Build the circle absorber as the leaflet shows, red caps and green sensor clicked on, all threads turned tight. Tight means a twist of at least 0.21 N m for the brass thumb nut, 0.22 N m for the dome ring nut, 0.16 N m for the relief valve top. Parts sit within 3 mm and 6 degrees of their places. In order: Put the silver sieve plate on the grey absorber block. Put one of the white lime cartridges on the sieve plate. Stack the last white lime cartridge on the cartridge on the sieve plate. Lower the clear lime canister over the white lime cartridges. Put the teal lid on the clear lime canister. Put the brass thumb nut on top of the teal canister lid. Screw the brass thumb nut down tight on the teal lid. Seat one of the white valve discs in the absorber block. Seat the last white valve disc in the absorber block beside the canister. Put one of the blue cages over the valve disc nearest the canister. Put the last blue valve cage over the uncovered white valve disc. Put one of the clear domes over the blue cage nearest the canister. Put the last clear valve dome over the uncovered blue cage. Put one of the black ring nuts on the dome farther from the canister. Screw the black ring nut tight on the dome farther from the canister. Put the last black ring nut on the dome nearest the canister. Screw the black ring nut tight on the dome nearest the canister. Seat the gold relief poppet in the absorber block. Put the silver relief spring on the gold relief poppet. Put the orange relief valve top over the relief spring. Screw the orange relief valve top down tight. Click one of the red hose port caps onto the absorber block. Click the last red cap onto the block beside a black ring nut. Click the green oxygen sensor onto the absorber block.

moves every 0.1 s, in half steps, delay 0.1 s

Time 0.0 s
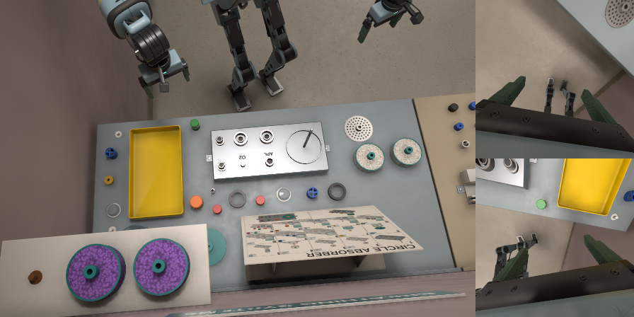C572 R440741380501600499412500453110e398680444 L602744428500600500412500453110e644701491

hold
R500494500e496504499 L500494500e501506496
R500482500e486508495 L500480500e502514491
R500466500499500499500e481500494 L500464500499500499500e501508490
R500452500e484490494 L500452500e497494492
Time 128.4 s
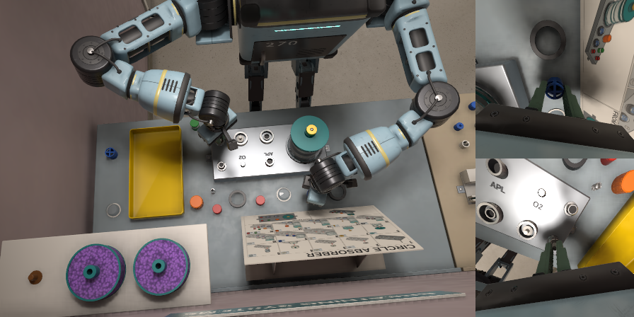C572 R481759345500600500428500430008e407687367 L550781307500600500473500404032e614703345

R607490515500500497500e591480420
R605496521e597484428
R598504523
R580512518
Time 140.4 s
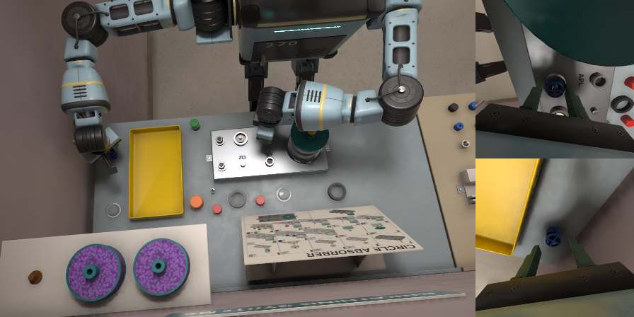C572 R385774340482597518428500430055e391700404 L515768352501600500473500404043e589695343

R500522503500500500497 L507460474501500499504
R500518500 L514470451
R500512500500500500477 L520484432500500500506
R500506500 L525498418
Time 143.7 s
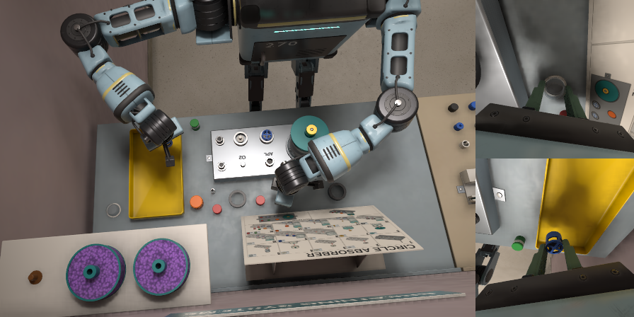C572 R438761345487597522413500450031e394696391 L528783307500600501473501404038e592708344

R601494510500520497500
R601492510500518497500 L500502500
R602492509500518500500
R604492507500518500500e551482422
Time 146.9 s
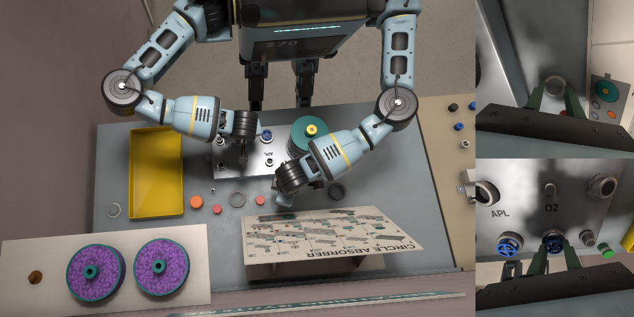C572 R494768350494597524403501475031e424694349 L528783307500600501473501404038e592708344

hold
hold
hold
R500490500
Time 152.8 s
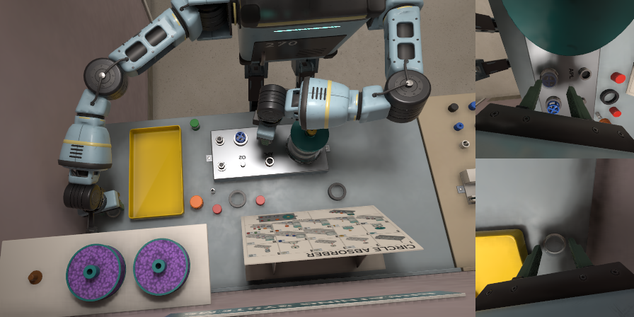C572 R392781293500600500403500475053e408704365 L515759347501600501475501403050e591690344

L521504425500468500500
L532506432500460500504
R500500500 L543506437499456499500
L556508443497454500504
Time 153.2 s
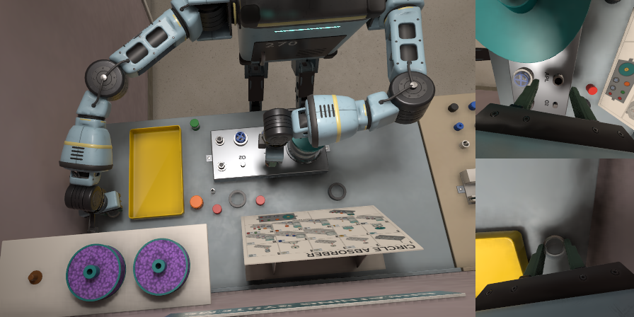C572 R392782293500600499403500475037e409704364 L519759331501600502498502400061e594691343

L568508451499452501500
L580508456500448500505
L590508463500444500500
L597508469499442499505e576492511
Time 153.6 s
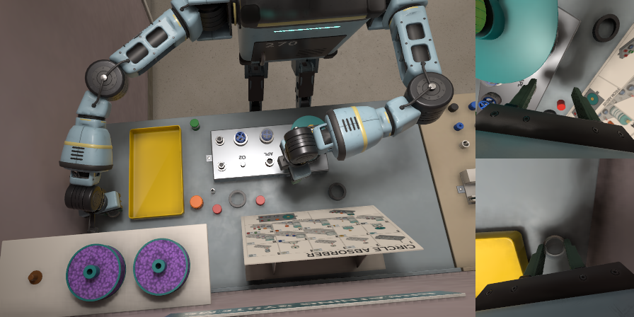C572 R392783293500600499403500475037e409704364 L534761319500600501535501406070e606692343

L600508472499442499500e577492516
L599508473500446500504e575496519
L596510476500454500500
L584516478500468500500
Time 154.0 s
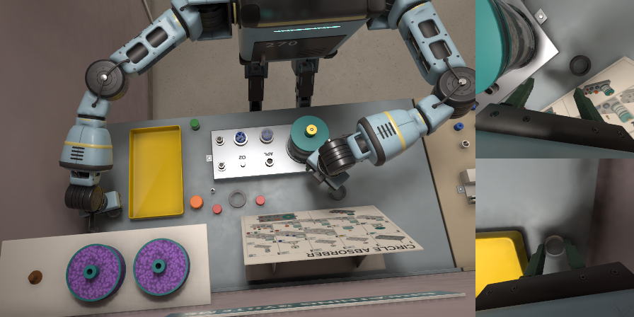C572 R392783293500600499403500475037e409704364 L555763313500600501571500430079e623691347

L563530484501484499500
L539546489
L518560495
L507558498
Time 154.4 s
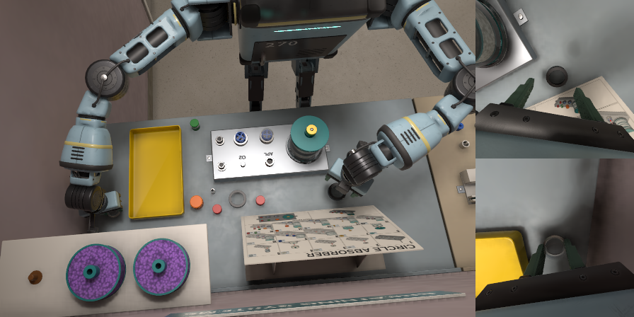C572 R392782293500600499403500475037e409704364 L570769309500600501581500442079e632694350

L503542500
L500522500
L500508500
L499502501
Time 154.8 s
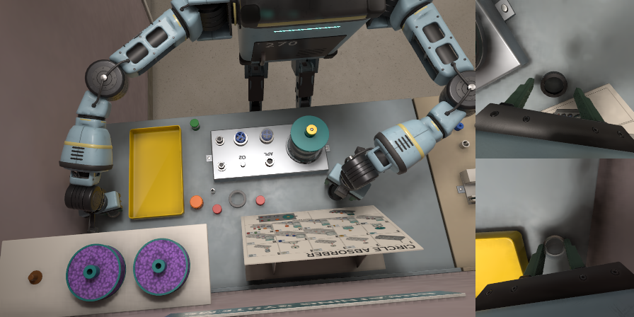C572 R392782292500600499403500475037e409704364 L571779309501600501581500442079e631699349

hold
L500500500
hold
hold
R501480501
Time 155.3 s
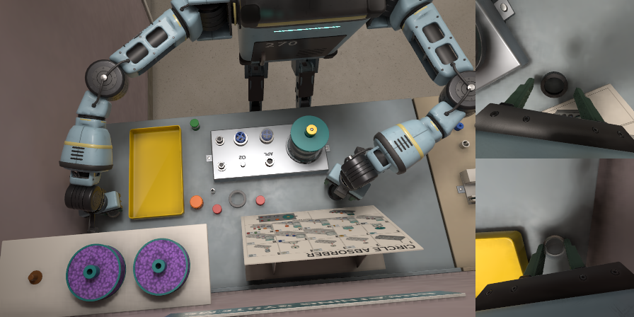C572 R392783293500600499403500475037e409704364 L571779309501600501581500442079e631700349

R506460503
R519448512
R536446519
R553452531
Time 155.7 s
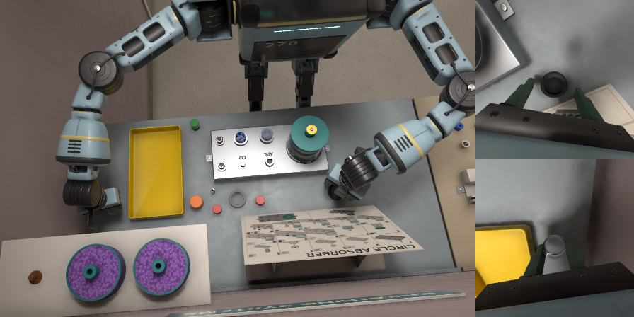C572 R395774294500600499403500475037e406700367 L571779309501600501581500442079e631700349

R569464537
R582474544
R590482549e481488536
R593486552e485488532
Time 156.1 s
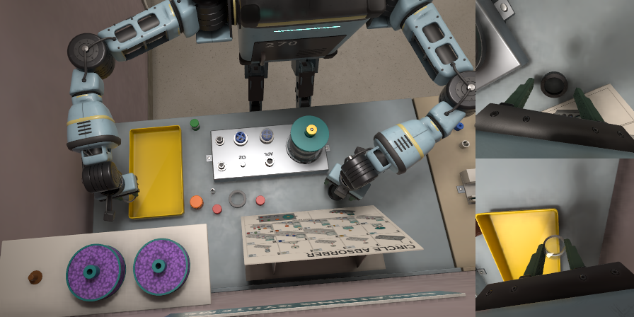C572 R411766303500600499403500475037e400696377 L571779309501600501581500442079e631700350

R595488553
R595488553
R593490552
R593488552
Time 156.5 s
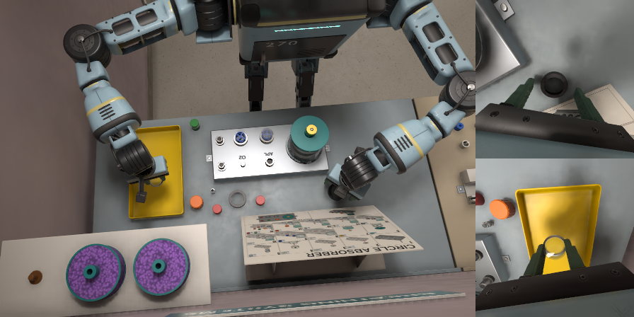C572 R432763315500600499403500475037e397695382 L571779309501600501581500442079e631699350

R593488552
R593488552499500499500e506490487
R595488553e514486475
R596488551e517488467
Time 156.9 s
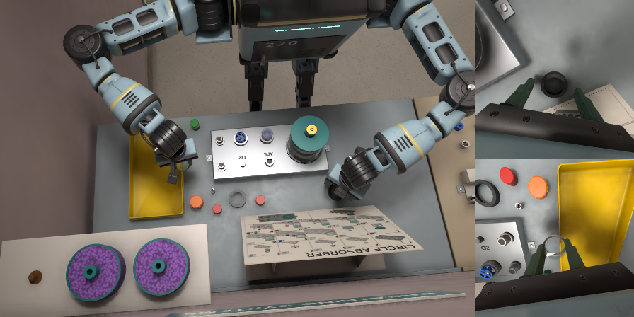C572 R452761326500600499403500475037e398694381 L571779309501600501581500442079e631699350

R593488552e526488456
R593488552
R595486550
R593492552
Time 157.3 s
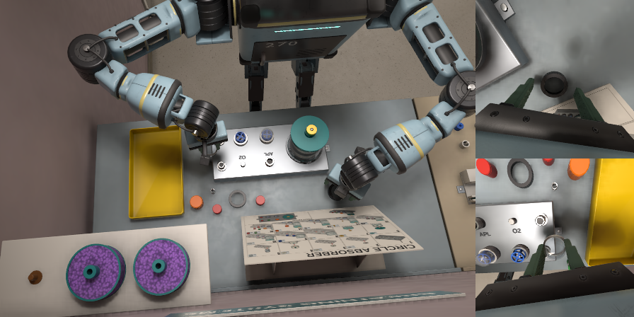C572 R473758338500600499403500475037e403691372 L571779309501600501581500442079e632699349

R589498548e553486435
R574510540501500499500e552492442
R556518531e543502455
R532524518e527510473
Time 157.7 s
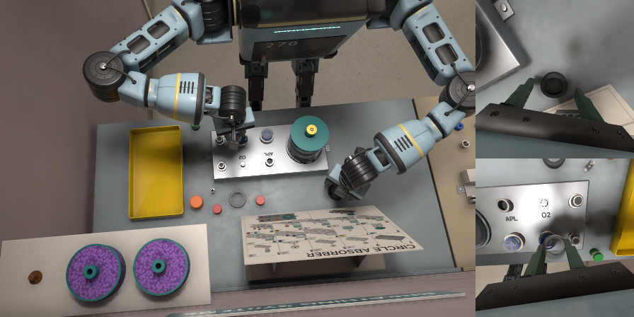C572 R491759347500600499403500475037e415689358 L571779309501600501581500442079e632700349

R512526508e511512488
R501518501
R500508500
hold
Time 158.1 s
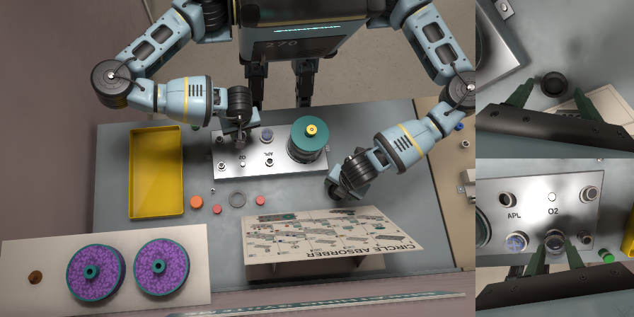C572 R494763349501600500403501475037e419691354 L571779309501600501581500442079e631700349

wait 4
R499502499
R499506499
R500510500
R500510500
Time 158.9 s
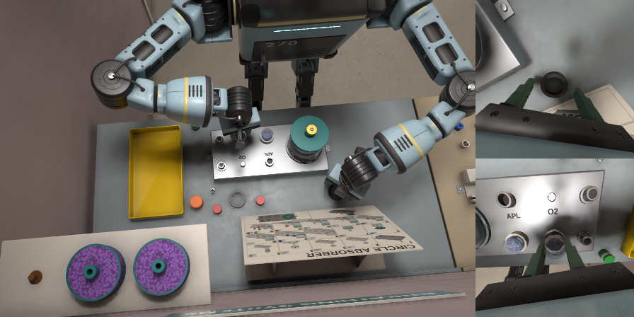C572 R494764349501600500403501475037e419692354 L571779309501600501581500442079e631699350

R500510500
R500510500
R500510500
R500510500
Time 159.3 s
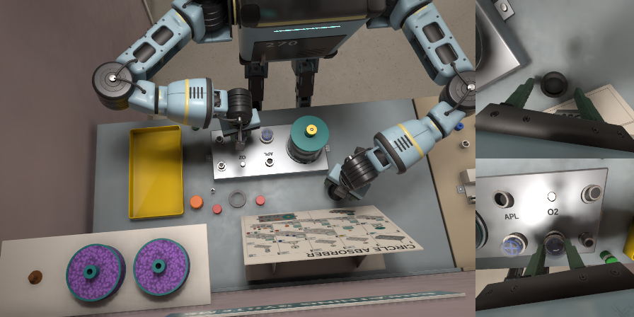C572 R494766349501600500403501475037e419693353 L571779309501600501581500442079e631699350

R500510500
R500510500
R500508500
hold
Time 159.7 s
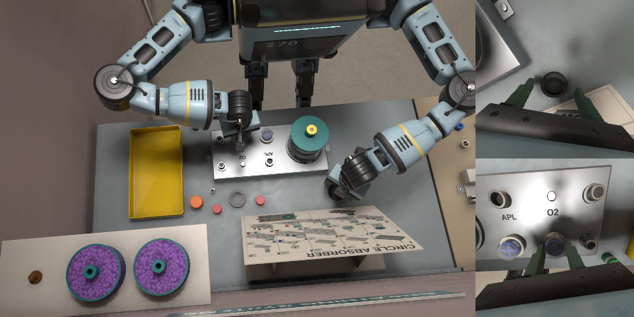C572 R494768349501600500403501475037e419694353 L571779309501600501581500442079e631699350

hold
R500500500500500500512
hold
hold
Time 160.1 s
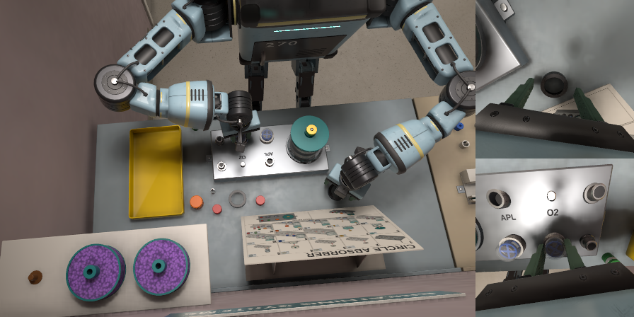C572 R494769349501600500403501475044e419694353 L571779309501600501581500442079e631699350

hold
R500498500 L500502500
R500480500 L499510499499500501500
R500460497 L497516497497500500494
R499454483 L497520497
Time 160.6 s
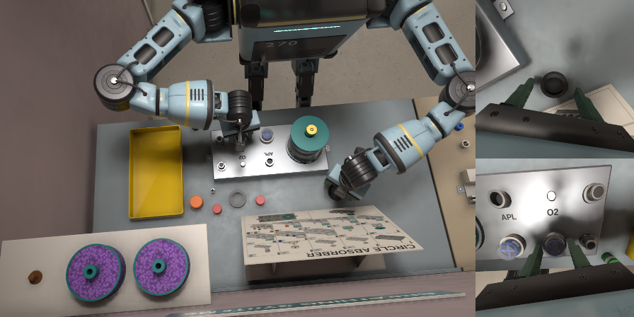C572 R494767349501600500403501475049e419694353 L571780309500600501581500442079e631700350

R497460465500494500509 L499518499500500500497
R496482435500474500500e501484499 L501514499
R495502410500452500517e511494491 L501510499500500500478
R495512401501438501500e516504485
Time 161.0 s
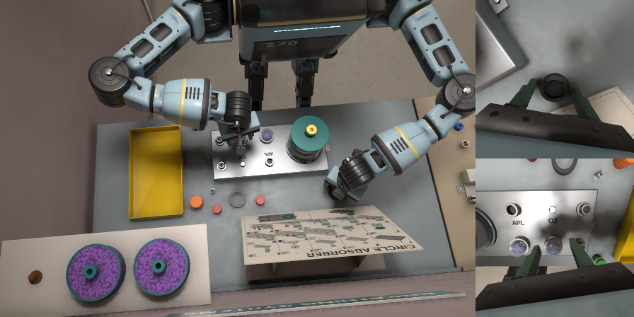C572 R493759341501600499406501467058e419689354 L570783308500600500581500442070e631702349

R494514398500430500508e523508480 L499500499
R494516398500428500500e524510479
R495518401500430500506e528512477
R497522414497448500500e531512477
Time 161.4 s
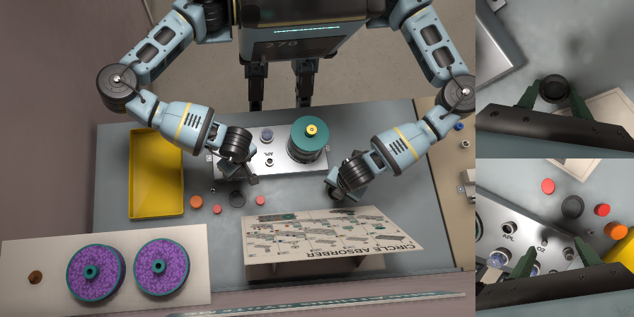C572 R492762318501600501433501425074e423691350 L570784308501600500581500442055e630703349

R498534434497468500500
R498548458500484500500
R500558476
R501550490
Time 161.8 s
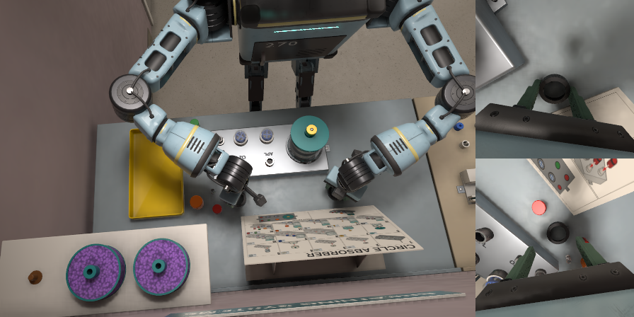C572 R491769303501600501457501410080e430695346 L570784308501600500581500442055e630703349

R500534497497500500500
R499516501
hold
R500500500
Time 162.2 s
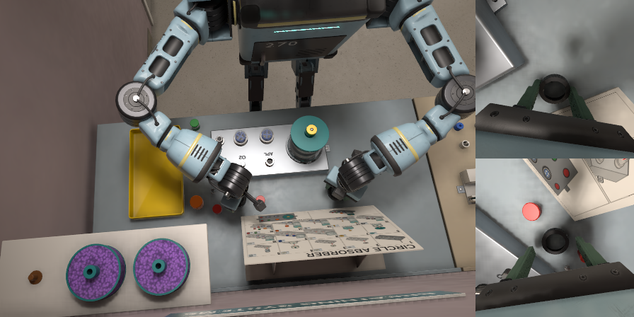C572 R491777302501600500457500410080e431699345 L570784308501600500581500442055e630703349

hold
hold
R500508497
R500518497501500501493
R501522499
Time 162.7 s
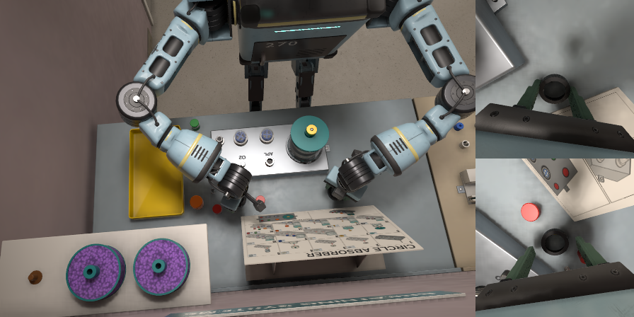C572 R491779302501600500457500410077e431700345 L570784308501600500581500442055e630703349

R501520499500500500497
R500514500
R500508500e504498498
R500504500
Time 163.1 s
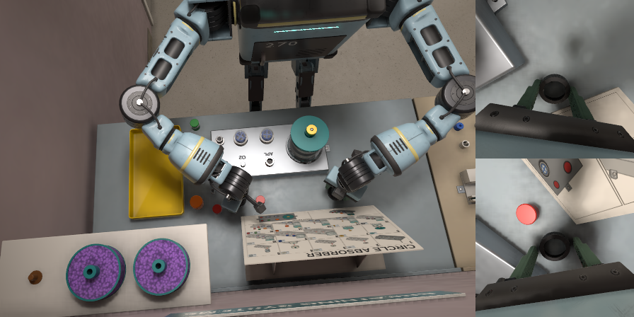C572 R491782302501600500457500410070e432702344 L570784308501600500581500442055e630703349

hold
hold
R500500500500500500478
hold
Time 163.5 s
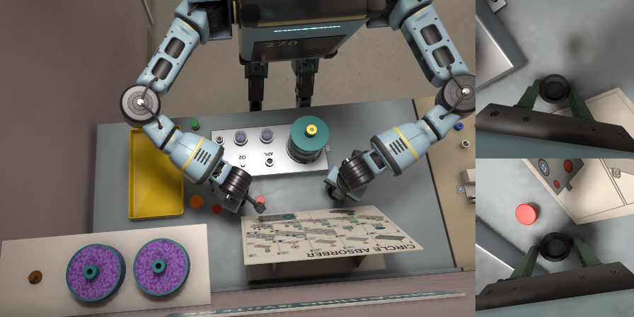C572 R491783302501600500457500410070e433701344 L570784308501600500581500442055e630702349

R500500500
hold
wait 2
R499482501
R499464504
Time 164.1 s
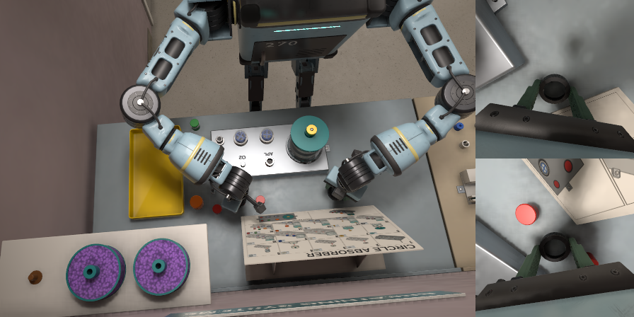C572 R491783302501600500457500410055e433701344 L570784308501600500581500442055e630702349

R501448514500498500500
R502444528500492500500
R504446541500472500500
R503454551501452501500e480470514
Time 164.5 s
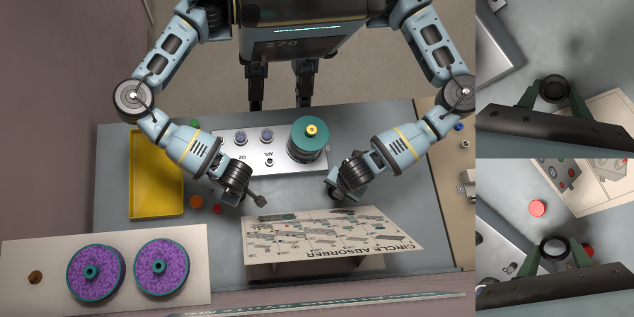C572 R492773305501600500459500409055e429697346 L570784308501600500581500442055e630702349

R502464555501440501500e478474515
R503472556500436500500e481484515
R505478558500434500500e481488515
R503482559501434501500e484490512
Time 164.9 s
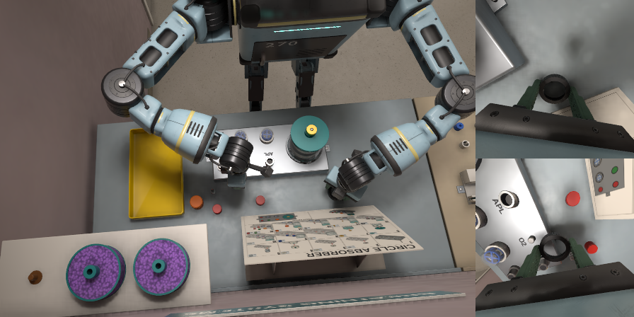C572 R492764317500600499501499400055e424692349 L570784308501600500581500442055e630703349

R503484559501434501500e484492512
R503482559500434500500e486492512
R505482558500434500500e486490512
R503486562503436500500e488492511
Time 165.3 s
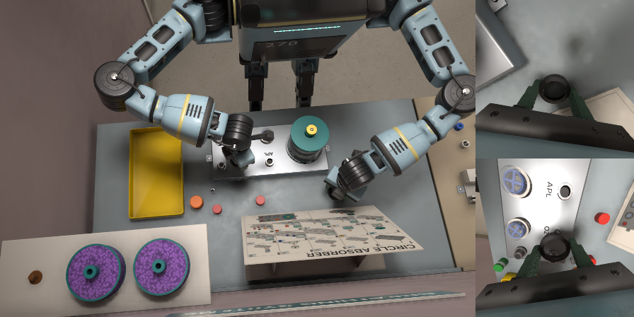C572 R493760330500600499550499413055e421689352 L570784308501600500581500442055e630703349

R504488568501448501500e491492508
R504498571500464500500e492498506
R503512554500480500500
R502524534
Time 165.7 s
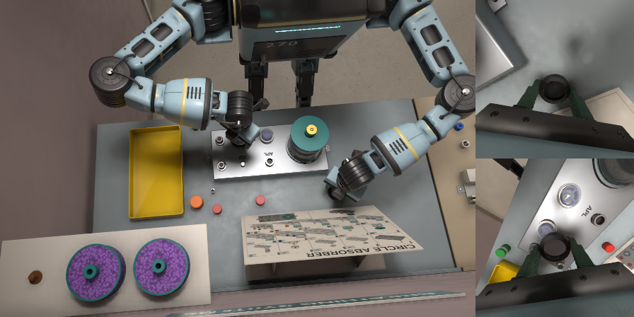C572 R494758345500600499580500439055e419688354 L570784308501600500581500442055e630703349

R501530517
R500526506
R500516500
R500508500
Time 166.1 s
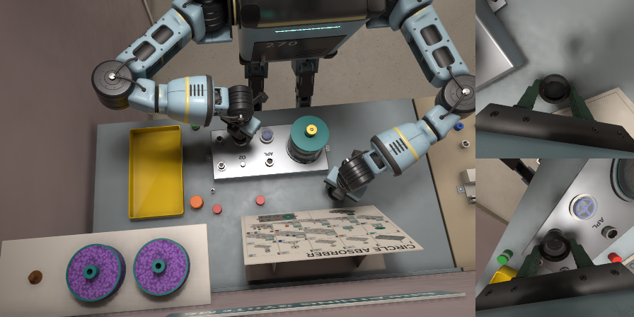C572 R494764350500600500581500442055e419691353 L570784308501600500581500442055e630703349

hold
hold
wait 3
R501502499
R501504499501500499500
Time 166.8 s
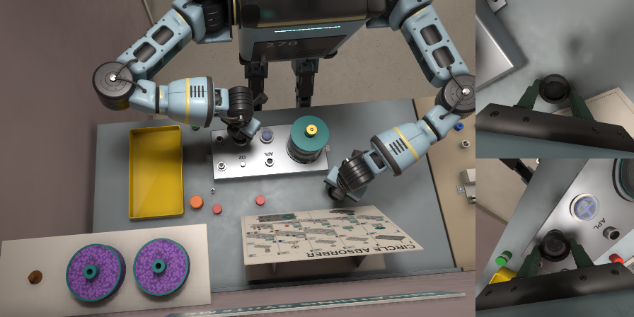C572 R494765350500600500581500442055e419692353 L570784308501600500581500442055e630703349

R501506499
R500508500
R500510500
R500510500
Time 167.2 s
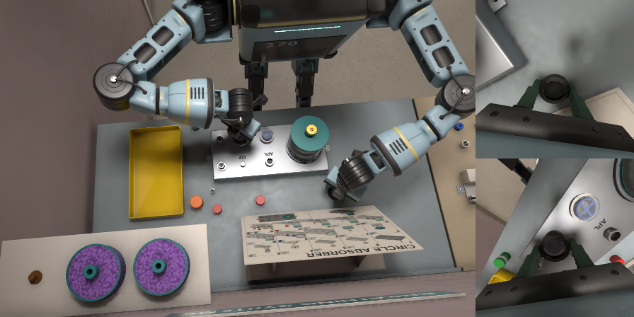C572 R494766349500600500581500442055e419693353 L570784308501600500581500442055e630703349

R500510500
R500510500
R500510500
R500510500
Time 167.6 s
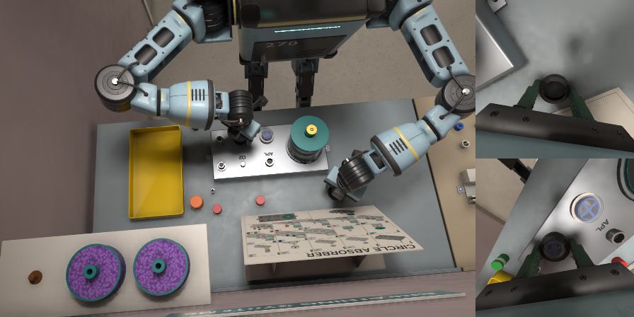C572 R494768349500600500581500442055e420694353 L570784308501600500581500442055e630703349

R500508500
hold
hold
R501502499499542499500
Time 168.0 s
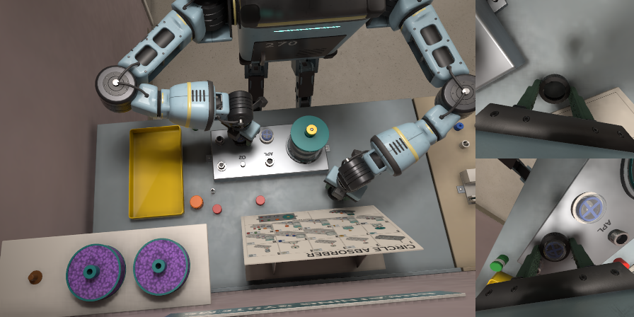C572 R494770349500600500581500442055e420695353 L570784308501600500581500442055e630703349

R501502499499584499500e499506501
R501502499499598499500
R500502500499600499500
R500502500499600499500e497508503
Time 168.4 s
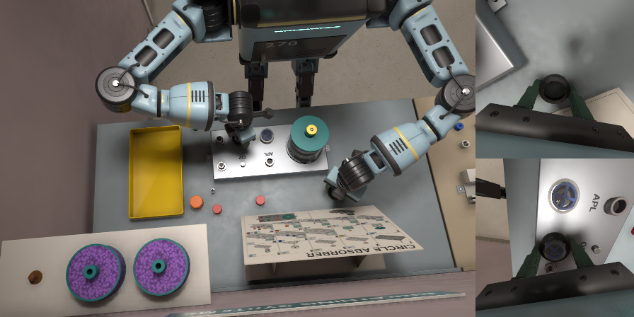C572 R494770349500600500536500407055e420696353 L570784308501600500581500442055e630703349

R500502500499600499500
R500502500499600499500
R500502500499600501500e500508500
R501502501499600501500
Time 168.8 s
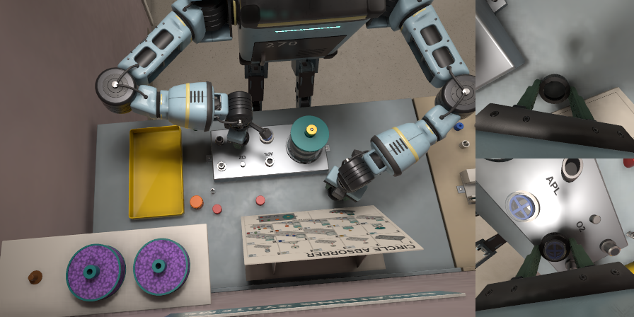C572 R494770349501600500462501408055e419698353 L570784308501600500581500442055e630703349

R501502501499600501500
R501502501499598501500e499508499
R501502501499598501500
R501502501499600501500
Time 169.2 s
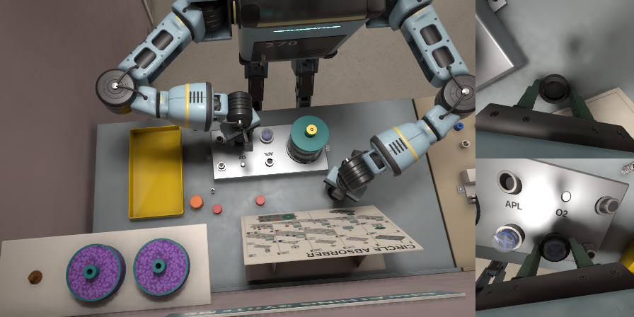C572 R494770349501600500409501459055e418700354 L570784308501600500581500442055e630703349

R501502501499600501500e500508500
R501502501500598500500
R503502503500598500500
R503502503500600500500e503508497
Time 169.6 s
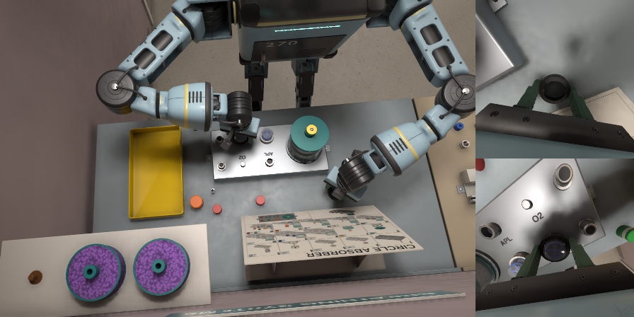C572 R494770349501600500406501533055e418702354 L570784308501600500581500442055e630702349

R503502503500600500500
R503502503500598500500
R504502501501584499510
R504502501501512499500e501498499
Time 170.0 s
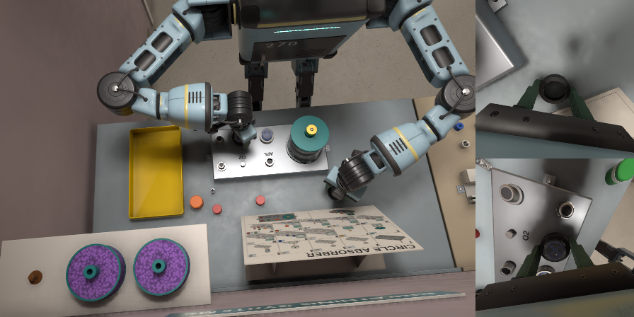C572 R494770349500600500453500588055e418704354 L570784308501600500581500442055e630703349

R501502501500434500500
R500500500500398500500
R500500500500392500500e501488499
R500500500500392500500
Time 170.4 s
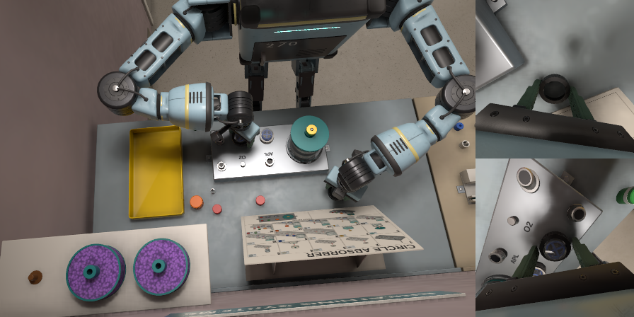C572 R494770349501600500418501557065e418704354 L570784308501600500581500442055e630703349

R500498500500392500500
R500500500500392500500e503488497
R500500500500392500500
R500500500500392500500
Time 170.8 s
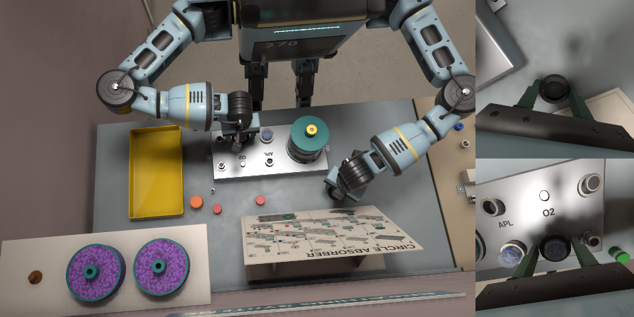C572 R494770349501600500402501479065e418701354 L570784308501600500581500442055e630703349

R500500500500392500500
R500500500499392501500e507484495
R500500500499392501500
R500500500500392500500
